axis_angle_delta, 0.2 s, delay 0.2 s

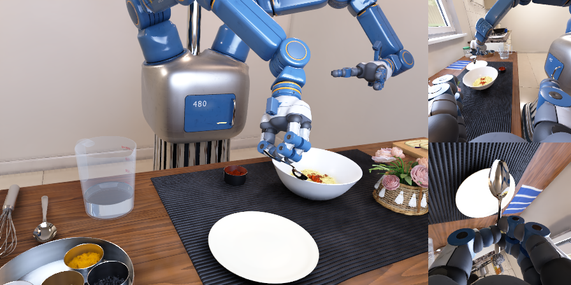R 695 -68 166, 58 -36 -73, 81 34 47, 0, tips 0 -10 107, 15 7 111, -15 7 111. L 425 369 257, 19 -97 -15, -98 -19 -2, 115, tips 0 72 116, 15 -71 117, -15 -71 117. Camera 1176 -427 411, -85 38 -36, 39 92 6

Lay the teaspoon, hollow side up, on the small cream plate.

right position: 2.3 -3.8 -3.0; rotation: 0.96 0.07 -0.26 17.1; gripper: 0.1; thumb: 0.0 0.2 -0.1; index: 0.0 -0.2 -0.1; middle: 0.0 -0.2 -0.1
left position: 0.0 0.0 0.0
